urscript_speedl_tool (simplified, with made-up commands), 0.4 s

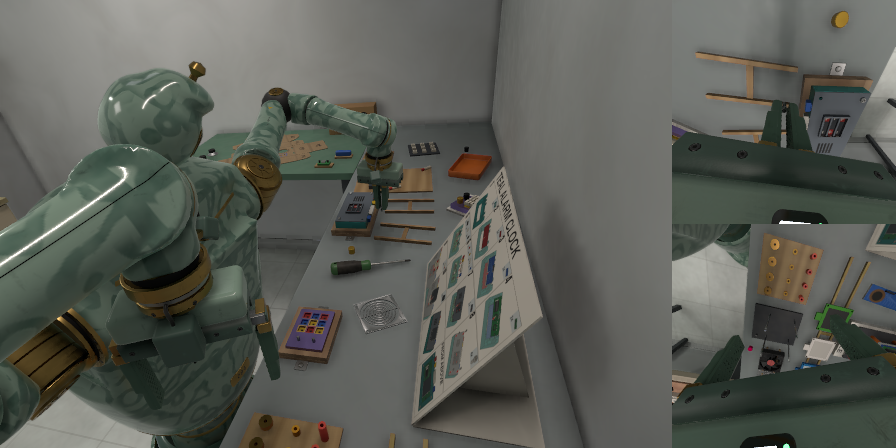R -166 323 253, -1 100 1, 98 1 21, 110. L 63 503 916, -1 100 9, -91 -4 42, 8. Base. Camera 1404, -6 51 86, 99 12 0

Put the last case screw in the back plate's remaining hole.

right: speedl(in_tool([0.000, 0.000, 0.000, 0.00, 0.00, 0.00]), a=5)
right: rq_move(0)
left: speedl(in_tool([0.006, 0.123, 0.046, -0.06, -0.11, -1.31]), a=5)
left: rq_move(255)
set_base([0.000, 0.000, 0.000])
